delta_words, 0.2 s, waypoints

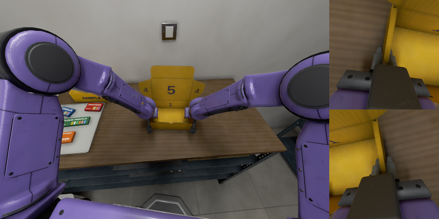R 149 550 430, 3 86 51, 100 -1 -4, 15. L -80 557 435, 0 87 49, 100 2 -4, 14. Base. Head 7 49. Camera 580, 0 76 66, 100 0 0

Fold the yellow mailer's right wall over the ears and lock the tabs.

R right 2 up 2 away 4 tipnear 1 ccw 1 tipright 2 close 10 L right 1 down 6 away 2 tipaway 1 tipleft 1 close 4 B500500500
